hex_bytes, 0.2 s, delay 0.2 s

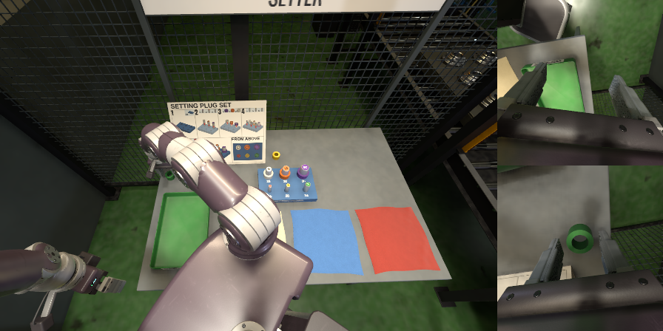R -365 865 512, 0 100 0, -100 0 -3, 54. L -379 641 58, -1 100 0, -95 -1 30, 94. Base. Head -57 57. Camera 902, 0 84 54, 100 0 0

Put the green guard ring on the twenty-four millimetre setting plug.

7FE7FB8248008008006BF800800800800800800000800800800800800
